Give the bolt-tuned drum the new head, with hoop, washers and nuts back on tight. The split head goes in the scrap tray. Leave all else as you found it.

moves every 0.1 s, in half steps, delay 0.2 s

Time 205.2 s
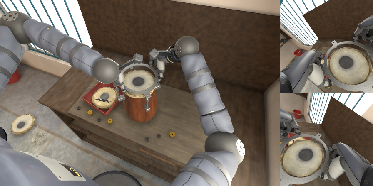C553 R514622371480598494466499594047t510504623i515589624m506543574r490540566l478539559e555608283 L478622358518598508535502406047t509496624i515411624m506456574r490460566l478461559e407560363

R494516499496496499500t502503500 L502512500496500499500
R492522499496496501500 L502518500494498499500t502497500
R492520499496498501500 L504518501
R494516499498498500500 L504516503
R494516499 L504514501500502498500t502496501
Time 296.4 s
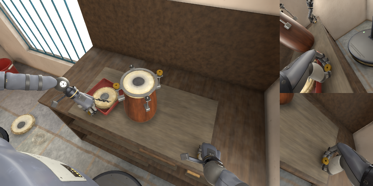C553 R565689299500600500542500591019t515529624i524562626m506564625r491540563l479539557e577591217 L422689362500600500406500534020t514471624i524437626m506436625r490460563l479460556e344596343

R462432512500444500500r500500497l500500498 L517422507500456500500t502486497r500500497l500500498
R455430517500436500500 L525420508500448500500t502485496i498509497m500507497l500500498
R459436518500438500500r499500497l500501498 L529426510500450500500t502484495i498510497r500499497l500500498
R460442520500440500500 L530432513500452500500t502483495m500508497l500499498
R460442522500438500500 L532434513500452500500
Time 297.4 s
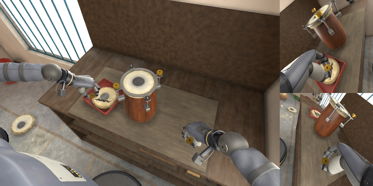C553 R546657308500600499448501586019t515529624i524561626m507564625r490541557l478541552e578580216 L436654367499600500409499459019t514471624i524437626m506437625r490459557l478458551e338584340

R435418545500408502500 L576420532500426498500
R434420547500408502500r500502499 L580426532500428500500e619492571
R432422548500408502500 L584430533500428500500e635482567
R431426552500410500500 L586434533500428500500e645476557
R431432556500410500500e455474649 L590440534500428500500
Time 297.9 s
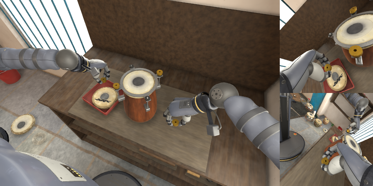C553 R530635319500600500402500520019t515529624i524561626m506563625r490543556l478542551e580576241 L455633376500600500452500413019t514471624i524437626m506437625r490458556l478458551e358584355

R428440562500408500500e436474652 L594448537500428502500
R425452565498408500500e416480651 L596462537498428502500
R432470562498420500500e409480630 L586480531500436500500e643474493
R445486552500438500500e418480597 L569492525500450500500e610468484
R467498531502462498500e445490558 L542498515502470500500e571474489
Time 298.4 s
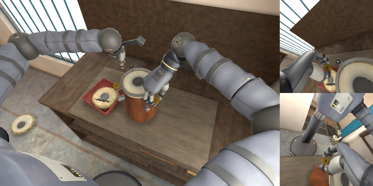C553 R511620335500600499419500441019t515529624i524561626m506563625r490543556l478542551e566570280 L480620385500600499515499401019t514471624i524437626m506437625r490458556l478458551e399578365

R486500510502484498500 L516498504502486500500
hold
hold
R500500500
hold
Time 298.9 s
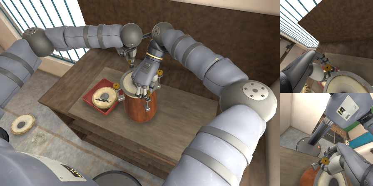C553 R505619341500600500435500424019t515528624i524561626m506563625r490543556l478542551e553567294 L487619388500600500535500406019t514471624i524437626m506437625r490458556l478458551e415573363

hold
L500502500
Lt501483495i498511496m501507497r499499500
hold
hold
R500508498 L500506498
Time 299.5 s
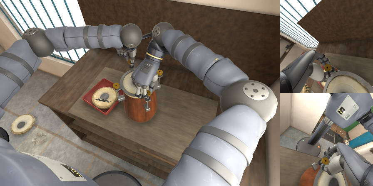C553 R505619341500600500435500424019t515528624i524561626m506563625r490543556l478542551e553567294 L487619389500600500534500406019t514471624i524437626m506437625r490458556l478458551e415573363

R501516496 L500514498
R500518498 L500516498
R500512500 L500512500
R498506500498502500500 L500506500500504500500
R498502500500506500500 L500502500500508500500
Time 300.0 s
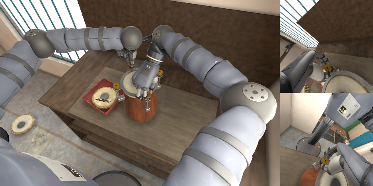C553 R505622340500600500435500424019t515528624i524561626m506563625r490543556l478542551e554569293 L487622388500600500534500406019t513471624i524437625m507436625r490457556l478458551e415575363

R498500500500514500500 L500500500500514500500
R500500500500522500500 L500500500500522500500
R498500500500538500500 L500500500500538500500
R498500500500554500500e534494461 L500500500500554498500
R498500500502574500500 L500500500500574498500e428496509
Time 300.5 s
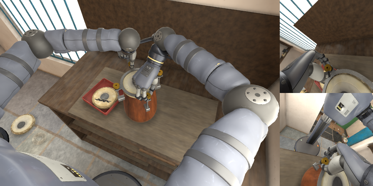C553 R505623340501600500428500430019t515528624i524561626m506563625r490543556l478542551e555570292 L487623388500600500524500403019t514471624i524437625m507436625r490457556l478458551e413575363

R498500500502590500500 L500500500498590500500
R498500500500598502500 L500500500500598500500
R498500500500600502500e541478427 L500500500500600500500t503483495i499509497e427508499
R498500502500598500500 L498500500500598500500
R498500502502594500500e518452446 L498500500500594500500e460502496
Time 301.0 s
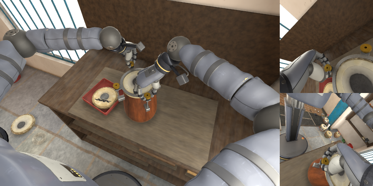C553 R505623340500600500400500493019t515528624i524560626m506563625r490543556l478542551e567568278 L487623388500600500456500410019t513471624i524438625m507436625r490457556l478458551e395575365

R498500502502584502500e506438458 L500500500500584498500
R498500500502572502500 L500500500500572498500
R500500500500566500500e481428489 L500500500500566498500
R498500500498562500500 L500500500500562500500
R498500500498560500500e487470504 L500500500500560500500
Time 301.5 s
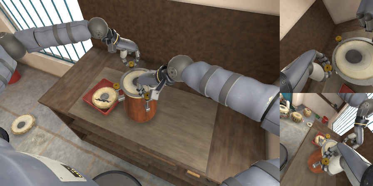C553 R504623340500600500425500567019t514528624i524560626m506563625r490543556l478542551e571554265 L487623388500600500405500468019t514471624i525437625m507436625r490457556l478458551e386577364

R498502500500560500500e503518509 L500500500500560500500
R500502500500566500500e510546516 L500500498500566500500
R500500500500580500500e499540532 L500500500500580500500
R500500502500594500500t505518495i499492497 L500500500502592500500
R500502502500600500500 L500500500502598500500
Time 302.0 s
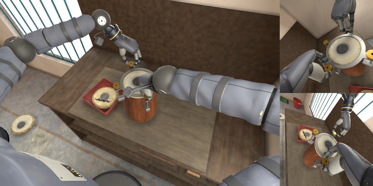C553 R504623341500600500472500596019t513528624i524560626m506564625r490543556l478542551e569550266 L487623388500600500403500525019t515471624i525437625m507436625r490457556l478458551e393582365

R500500500500596500500e448486575 L498500498500594500500e618476482
R500500500500586500500 L500500500500584500500
R498500500498566498500 L500500500502564500500
R498500500498534498500 L498500498502534500500
R498500500498512500500
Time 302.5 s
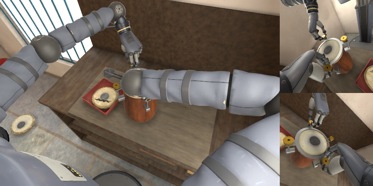C553 R504623341499600501552500585019t514528624i524560626m506564625r490543556l478542551e560550281 L487623389501600499452501588019t515471624i525437625m507437625r490457556l478458551e421579361

hold
hold
R498496500 L500496500
R498494500 L500494500
R498494500 L498494500
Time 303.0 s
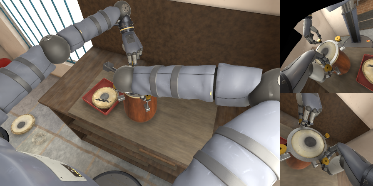C553 R505623341500600500565500576019t514529624i524560626m506564625r490543556l478542551e557550285 L487623388501600499466501594019t515471624i525438625m507437625r490457556l478458551e428578359

L498494500
hold
Rt505518495
Rt504514497i498493498m500493498 Lt501487497i498508498m499505499
R498496500500496500500t501505499i499498499m500498499 L498496500502498500500t500496499i499503499m500502499
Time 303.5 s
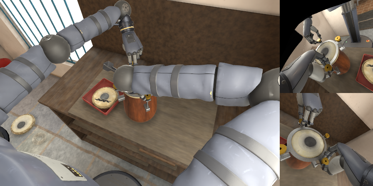C553 R505622341500600500565500576019t514528624i524560626m506564625r490543556l478542551e557550285 L487623388500600499466501594019t515471624i525437625m507437625r490457556l478458551e428578359

R498496500500492500500t500499500i500501500m500501500 L498496500500494500500t500501500i500499500m500499500
R498496500500486500500t500498500i500502500m500502500 L498496498500486500500t500502500i500498500m501498500
R498498498500478500500t500497500i500503500m500503500e513496482 L498496500500478500500t500503500i500498500m500498500
R500500498500462500500i500503500m500503500 L498500500500462500500
R502502498500446500500 L500502500500444500500t500501500e416512522
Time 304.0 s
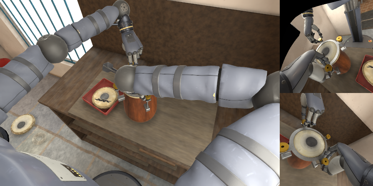C553 R504622341500600500558500581023t515526625i524562626m506566626r490543556l478542551e558550284 L487622388500600500459500591024t515473625i525435626m507434626r490457556l478458551e425578360

R503504496500426500500t500501500i500504500m500500499r500498504l500498504 L498504500500424500500
R503504496500410500500m500499500l500499503e547516430 L498504500500410500500t500499500i500499500r500502503l500501501
R502502498500410500500r500499503 L498502498500410498500i499499500r501503504l501502505
R502498498502418502500r500500502l500500502e522496451 L500500498500418498500r500502506e419488504
R502500498500424502500r500500502 L500502500498424498500
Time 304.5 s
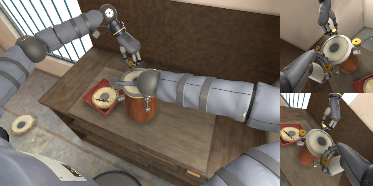C553 R505623341500600499500501600027t515526625i524567626m506567625r490541559l478541554e567553272 L487622389499600500413499550026t515474624i525434626m507433626r490458558l478459552e403581365

R502500500500428500500 L500500500498428500500r500499503l500500502
R500500502502430500500r500500502l501500502 L500500500500430500500r500500502l500500502
R500500502502430500500r500500502e514558502 L500500500500430500500r500500502
R500500500500424500500e514592512 L500500498500426500500r500500502l500500502
R502502498500420500500r500500502l500500502e504602525 L500500500500420500500r500500502e502502500
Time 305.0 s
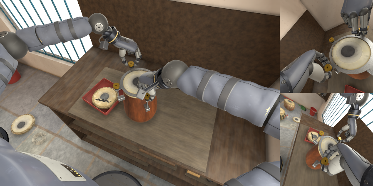C553 R505622341500600500437500578027t515526625i524568626m506567625r490541562l478540556e571554264 L487623388500600500401500485026t515474624i524433626m507433626r490460563l479460557e387576365

R502502500500412500500 L500500500500410500500e520524503
R500500502500402500500r500500502 L500502502498402500500
R498498502500398500500r500499501l500499501 L500498502500398498500
R498500500500400500500r500499501 L500498502500400500500
R500500498500410500500r500499501 L502500500500410500500e577484498
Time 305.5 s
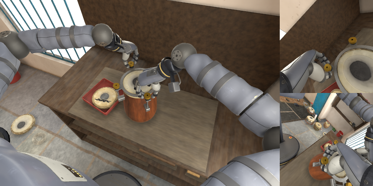C553 R505622341500600500400500510027t515526625i524568626m506567625r490541565l478540559e570574273 L487623388500600499442500419026t515474624i524433626m507433626r490460566l478460559e390576365

R500500498500424500500 L502500500500424502500
R500500500500454498500l501500500 L500498500502452502500e547482495
R498500500500482498500
hold
hold
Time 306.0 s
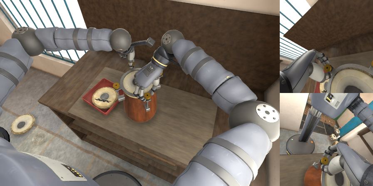C553 R505622341500600500414500449027t515526625i524568626m506567625r490540566l479539559e560577288 L487622389500600501502501400026t515474625i524433626m507433626r490460566l478460559e406573364

R502500500500504500500t500505500i500495500m500496500 L500500500498502500500i500504500m500504500
R502500500500508500500t500507500i500494500m500495500 L500500500498506500500i500506500m500506500
R500500500500514500500i500494500m500494500 L500500500500514500500i500506500
R498500500500522500500t501505499i499497499m500498499 L498500498500524500500m500501500
R500500500500540500500t502511497i498495498m500496498r500500498l500500499e522492473 L498500498500540500500t500492498i499503498m499503498
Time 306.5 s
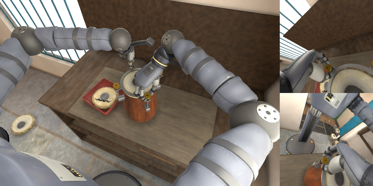C553 R505622341500600500413500452022t514528625i524565626m506564626r490540566l479539559e560577287 L487623389500600500499500400023t515475625i524437626m507437626r490460566l478460559e406573364

R500502500500558500500t503518494i498492497m500493496r500500497l500500497 L500500498500558500500t501486497i499507498m499506497r500500497l501500498
R500500498500578500500t503519494i498491497 L500500498500578500500t501482495i498509497m499508496
R500500498500594500500t503519494i499489497m500491497r500500497e543486430 L500500498500594500500i498510497r500500497l501500497e462508500
R500500498500596500500r500500497l501501498 L500500498500598500500t501483495i498511496m500508497r500500497
R498498498502592500500m499492497l501501498e527466441 L498500498500592498500l500500498e456500497
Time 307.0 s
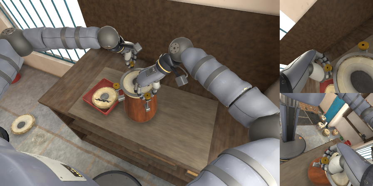C553 R505623341500600499400500501019t514530625i524564625m506563625r490540563l479540557e567576278 L487623389499600500450500414019t515472624i524437626m506438625r490460563l479460557e395574365

R498500500502586500500r500500497l500501498e517456456 L498500498500586498500i499511497r500500497l500500498
R498500498500580502500 L498498498500580498500
R498498500500576502500r499501497l500500498 L498500498498576500500r500499497l500499498
R498500500500576500500 L500500498500576500500
R498500500500576500500l500501498e499504504 L500500498500578500500r500499498l500499498
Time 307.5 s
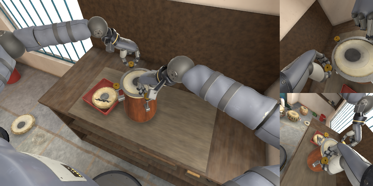C553 R505623341500600500430500572019t514530625i525563626m506562625r491540559l479541554e574567264 L487623389500600500403500475019t514471624i524437626m506438625r490460559l479460554e386575364

R498500500500578500500e497544520 L498500498500578500500
R500500500500588500500t505520494r500501499l500501498e485556542 L498500500500588500500r500499498l500499498
R500500500500598500500 L498500500500598500500
R498500502500594500500 L498500498500592500500
R498500502500578498500r500502499 L496500497500576500500
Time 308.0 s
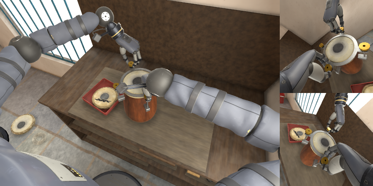C553 R505623341499600500497500600019t514529625i525563626m506562625r490541557l478542551e573571267 L487623389500600500412500548019t514471624i524437626m506438625r490458557l478459551e397581365

R498498502498548498500 L498498500500546500500
L498498500502518500500
hold
hold
R500500502500498498500t504515496i498493498m500495498 L498500500500496502500t503487497i499507498m500505498r500499500
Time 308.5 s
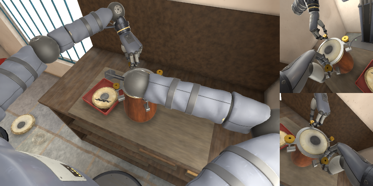C553 R505623341499600500542500591019t513529625i525563626m506562625r490543556l478542550e566572279 L488623388501600499443501582019t514472624i524438626m506439625r490458556l478458551e416580362

R500500502500494500500t501505499i499498499m500498499 L496500499500492502500t501495499i500502499m500502499
R498500502498486500500t500499500i500501500m500501500 L496500499502486500500t500501500i500499500m500499500r500501500
R498500500498476500500t500498500i501502500m500502500 L496500501502476500500t500502500i500498500m500498500r500501500
R498500500498460500500t500498500i501503500m500504500 L498500502500458500500t501503500i500497500m500497500
R500500500500442500500t500498500i500503500m500504500e526498451 L498500502500442500500i500497500
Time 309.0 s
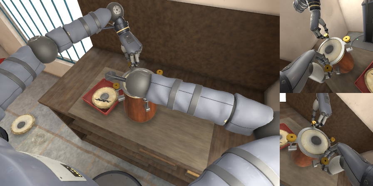C553 R505623341499600500535500594022t513527625i524564626m506563625r490543556l478542550e567572278 L488623388500600500437500578022t513474624i524437626m506438625r490458556l478458551e414581363

R500500500500426500500 L498500502500424500500e416504509
R502498498500414500500i500502500m500501500e527494443 L498498500500412500500t500499500
R502498500500410500500t501500500i500501500r500498504l500499503 L498496500500410498500t500498500
R500500500502414500500i499500500r500499503 L498500498500414498500
R500500500500416502500t501501499r500498507l501498506 L500502500500416500500
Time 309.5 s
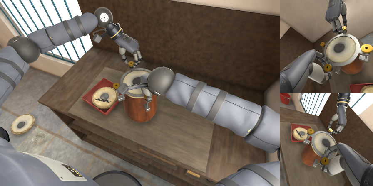C553 R505623341500600499474501596028t513525625i525568626m506567625r490543556l478542551e573571267 L487623388499600500403499525027t514476624i524433626m506434625r491458556l478458551e396581365

R502500500500418502500r500500504l500499503 L502500502500416500500
R502500502500416500500t501501500r500500504e490510525 L500500500500416500500e492484501
R500500500500414500500r500500502l501499503 L500500498500414500500m500502499
R498498500502410500500r500500502 L500498500500410500500m500501499
R498500500500404500500e468518562 L500498502500406500500
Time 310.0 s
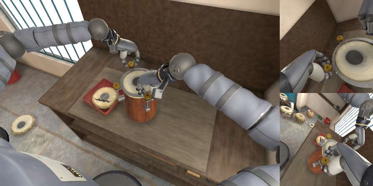C553 R505623341500600499414501551027t515526624i524567626m506567625r490542563l478540556e573574266 L487623388500600500413500451025t514474624i524433626m506434625r491458556l478458551e386576364

R500502500500398500500r500499501l500500502 L502500500500398500500
R500500500500398500500r500499501l500500501 L502500500500398500500
R500500500500408500500e451504567 L500500500500408500500e581490496
R500500500500428500500 L498500500500426500500
R498500500500460500500r500500501 L498498498502458500500i500498500m500498501r500501502l500501501
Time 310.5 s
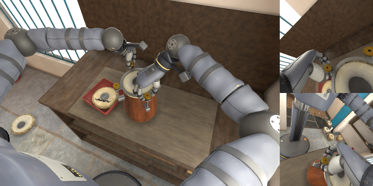C553 R505623341500600500406500466026t515526625i524567626m506567625r490541565l479539559e564579282 L487623388500600500482500402025t514474624i524433626m506435625r491458556l478458551e399574365

L500500498
R500500498500498498500 Ll501501502
Li499500500r500500502l501502503
R500500500
Rt500503500i500498500m501499500 Lt501498500i500503500m500502500r500500506l500501506
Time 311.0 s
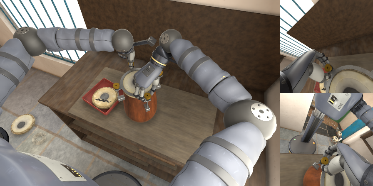C553 R505623341500600500418500443026t515526625i524567626m506567625r490540566l479539560e558579289 L487623388500600501508501400027t514474624i524432626m506433625r491459558l478460552e408573364

R500500500500502500500t500506500i500494500m501496500 L500500500498502500500t501495500i500506500m500505500r499500507l500500506
R500500500500506500500t500506500m500496500 L500500500498506500500t501495500i500507500m500505500
R500500500500512500500t500501499i500499499m500495500 L500500500500512500500t501500500i500507500m500503500
R500500500500520500500t501507498i499496499m500498499r500500499 L500500500500518500500t501495499i500503499m500502499
R500500500500534500500t501514496i499493498m500496498r500500497l500501498e522494473 L500500500500534500500t501488497i499505498m500505498r500500498l500500498
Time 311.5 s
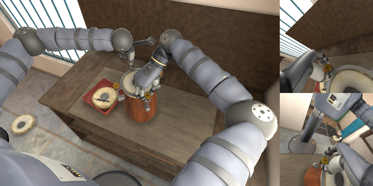C553 R505623341500600500416500446022t515528625i524565626m506565625r490540566l479539560e559579289 L487623388500600500505500400022t515473625i524436626m506436626r490460566l479461560e407573364

R500500500500552500500t502517495i499492498m500496497l501500497 L500500498500552500500t501483495i499507497m500506497r500500497l501500497
R500498498500572500500t502514496i499493498m500496498r500500497l501500497 L500500498500572500500t500486496i499506498m500505498
R500500498500592500500t503513497r500500497l501500497 L500500500500592500500r500500497l501499497e427504501
R498500498502598500500t504513497r500500497 L498498500500598500500r500500497
R498498500502596500500t504515496i498492498m499495499r500500497l500500498 L498500500500596498500t501485496i499507498m500506498l501500498
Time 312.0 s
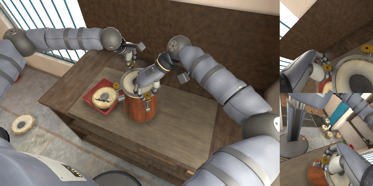C553 R505623341500600499402500481020t513530624i524564626m507564625r490540563l479539557e565578281 L487623388500600500468500405020t515472624i524437626m506437625r490460563l479461557e398574365

R500498500500590500500t504514496i498493498m499496499r500500497l500500498e524464447 L500500500500590498500t501484495i498509497m500507497r500499497l500500498e466502499
R500498500500584500500t505516495i498492497m499495498l500500498 L500498500500584498500t501483495m500508497l500500498
R498500500502580500500t504513497i499493498m500497499r500501497l500501498e508454471 L500498500500580500500r500499497l500500498
R498500500502578502500 L500500500500580500500r500499497l500499498
R498498500500578502500t503514496m500497499l500501499e500494498 L500498500500580500500t500483495l500499498
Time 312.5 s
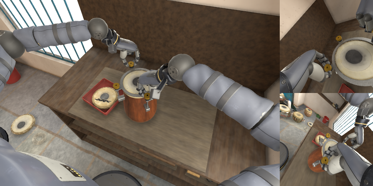C553 R505623341501600500425501566019t514530624i523565625m506564625r491540559l479539553e574571265 L487623388500600500405500468020t515472624i524437626m506437625r490459559l479460554e386575364

R498500500498580500500t504516495i499491498m500495498r499501499l500501499e498536516 L498500500500580500500
R498500502500588500500t504517494i498490497e489540535 L500500500500588500500
R500500502500596500500t505518494m500494497r499501499l500501499 L500500500500596500500
R498500502500592500500r500502499 L498500498500590498500
R500498502500580500500 L498498498500578498500
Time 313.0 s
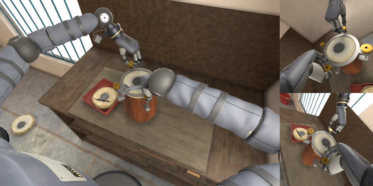C553 R505623340499600500491500600019t514530624i524564626m506564625r490542556l478541551e573572266 L487623388500600500409500542020t515472624i524437625m506437625r490458556l478459551e396581365

R500498502500550498500 L498498498500550500500
hold
R500498502498506498500
hold
hold
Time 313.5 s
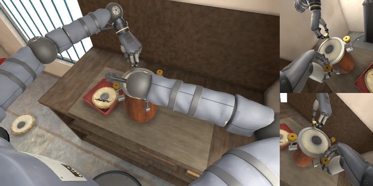C553 R505623341499600501536499593019t514530624i523564625m506563624r490543556l478542551e567572277 L487623388501600499438501578020t515472624i524437625m506437625r490458556l478459551e413581363

R500498502500496500500t504515496i499493498m500496499 L500498500502498502500t501486496i499507498m500506497r500499499l500499499
R500498502500492500500t501506499i500497500m500499500 L500498500502494500500t500495499i500502499m500502499l500499500
R500498502498486500500t500499500i500501500m500501500 L500498500502486500500t500501500i500499500m500499500r500501500l500500501
R500500502498478500500t500498500i500502500m500502500 L498500500500476500500t500502500i500498500m500498500r500501501l500501501
R500500502498460500500t500498500m500502500 L498500500500458500500t500502500i500497500m500498500
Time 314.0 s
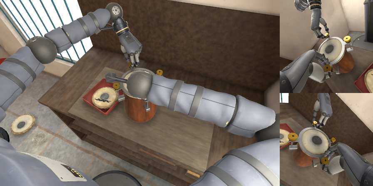C553 R505623341499600501533499594021t514529625i524565626m506563625r490543556l478542551e568572277 L487623388500600500436500576021t514473624i524437625m507436625r490457556l478458551e413581363

R500500500500442500500i500502500m500502500e525500453 L498500500500442500500
R500500498500426500500 L500500500500426500500t500500499m500499500
R500500498500414500500m500499500e522490451 L500500500500414500500t500499500e417492501
R502500500500412500500 L500500500500412500500m500499500
R502498500500416500500 L500498500500414498500i500499500r500500503l500500502
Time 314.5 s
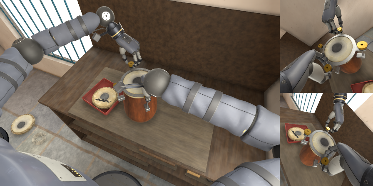C553 R505623341500600500485500599026t514526625i523567626m506566625r490543556l478542551e572573268 L487623388500600500407499536026t514474624i524434625m507434626r490458557l478459552e399583365

R502500500500418502500 L500500500498416498500r500501504l501500503
R500500500500416502500e494514513 L500500500498418500500t501500500r500501507l501501503
R500500500500416500500 L500500500500416500500l501502504
R500500500500412500500e483518542 L500498500500412500500r500500504
R500502500500406500500 L500500500500406500500l501501503
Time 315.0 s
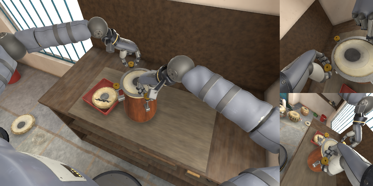C553 R505623341500600499420500560025t514526625i523567626m506565625r490543556l478542551e574574265 L487623388500600500408500461026t515474624i524433625m507433626r490460562l478460555e386577364

R498500500500400500500 L502500500500400500500r500500502
R500500500500394500500e454510576 L502500500500394500500
R500500500500394500500m500500499 L502498500500394500500l500499501
R500498500500406500500 L500498500500404500500
R498500500500424500500 L500498500500422502500
